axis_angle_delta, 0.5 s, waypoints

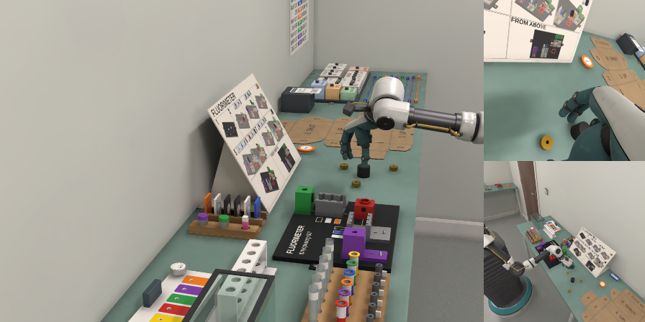R 458 -570 76, 0 0 -100, 51 -86 0, 59, tips 15 10 125, 24 84 126, 7 84 125, -10 40 66, -22 39 60. Base. Camera 577 1108 670, 10 -94 -34, -99 -10 -3

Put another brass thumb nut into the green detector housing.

position: -0.7 -2.1 -1.8; rotation: 0.01 -0.01 1.00 3.8; gripper: 5.9; thumb: 0.0 -0.1 0.0; index: 0.0 0.0 0.0; middle: 0.0 0.1 0.0; ring: 0.0 0.0 0.1; little: 0.0 0.0 0.0
base: 0.0 0.0 0.0
